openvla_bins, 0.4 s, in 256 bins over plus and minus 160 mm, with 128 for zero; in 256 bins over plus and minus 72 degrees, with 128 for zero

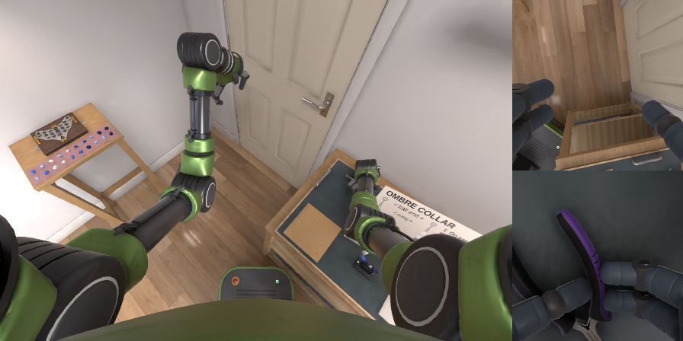R 497 81 1052, -4 53 84, -86 42 -30, 5, tips 0 -12 129, 12 10 130, -12 10 130. L -87 -261 697, -9 19 98, 82 -54 18, 72, tips 0 45 145, 12 -43 147, -12 -44 146. Base. Camera 1769, 0 -50 -87

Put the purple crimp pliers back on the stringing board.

128 128 129 128 128 128 25 128 122 130 128 134 129 128 134 130 128 128 128 128 128 128 145 128 128 128 128 128 128 128 128 128 128 128 128
